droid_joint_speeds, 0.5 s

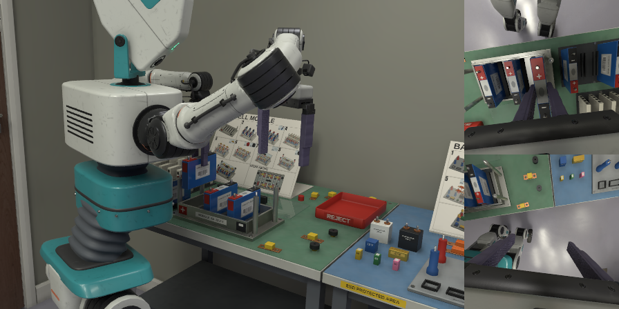R joints -2 116 32 122 -52 99 -137, 297 -325 1128, 0 0 -100, 0 -100 0, 128. L joints 104 41 -92 118 -78 91 -87, 380 145 995, 0 0 -100, -30 96 0, 27. Torso joints 360. Base. Camera -478 -1123 1399, 60 76 -24, 79 -61 3

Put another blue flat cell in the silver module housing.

[-0.01, 0.00, 0.00, 0.00, 0.00, -0.01, 0.00, 0.00, -0.20, 0.01, -0.16, 0.05, -0.27, -0.19, 0.02, 1.00, 0.002, 0.000, 0.000, 0.000]
